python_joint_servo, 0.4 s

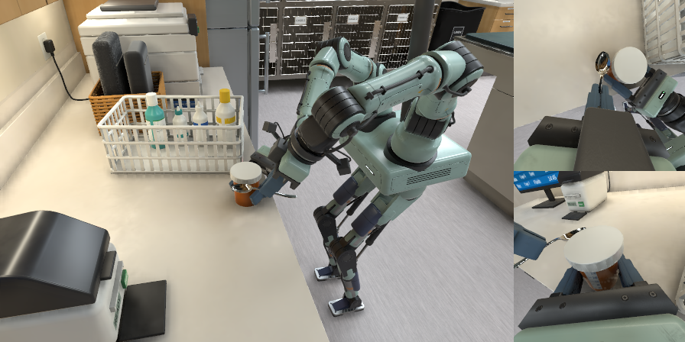R joints -45 65 1 68 46 -26 121, 505 338 27, 79 51 -35, 55 -84 0, 60. L joints 49 26 36 64 -3 65 -50, 468 410 84, 41 -33 -85, -43 -89 14, 6. Torso joints 287. Camera 602 943 489, -17 -82 -55, -98 20 1
right.servo_j([-0.794, 1.137, 0.020, 1.183, 0.811, -0.458, 2.109])
right.gripper.move(0.060)
left.servo_j([0.857, 0.455, 0.627, 1.116, -0.048, 1.134, -0.874])
left.gripper.move(0.006)
torso.move(0.287)

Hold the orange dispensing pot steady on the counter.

right.servo_j([-0.794, 1.137, 0.019, 1.182, 0.814, -0.457, 2.108])
right.gripper.move(0.050)
left.servo_j([0.868, 0.446, 0.630, 1.128, -0.045, 1.133, -0.889])
left.gripper.move(0.000)
